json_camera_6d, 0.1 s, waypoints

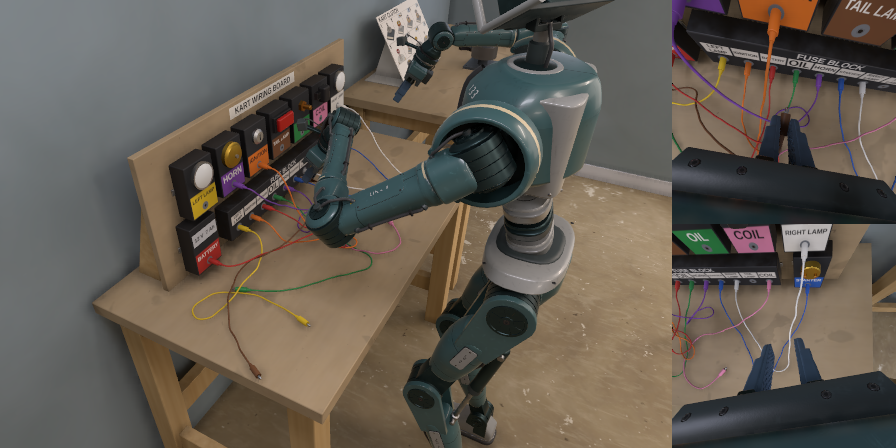R 188 -385 1544, -48 63 61, 23 -58 78, 28. L -71 -125 1358, -44 54 72, 53 -49 69, 12. Base. Camera 882, -1 -81 -59
{"right": {"position": [0.188, -0.385, 1.544], "rotation": [-0.844, -0.519, -0.134, 0.234, -0.581, 0.779], "gripper": 0.028}, "left": {"position": [-0.071, -0.125, 1.358], "rotation": [-0.722, -0.688, 0.070, 0.534, -0.490, 0.689], "gripper": 0.012}, "base": [0.000, 0.000, 0.000]}

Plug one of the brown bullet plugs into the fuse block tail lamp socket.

{"right": {"position": [0.188, -0.385, 1.544], "rotation": [-0.841, -0.526, -0.131, 0.241, -0.580, 0.778], "gripper": 0.028}, "left": {"position": [-0.070, -0.129, 1.370], "rotation": [-0.745, -0.666, 0.028, 0.481, -0.508, 0.714], "gripper": 0.000}, "base": [0.000, 0.000, 0.000]}
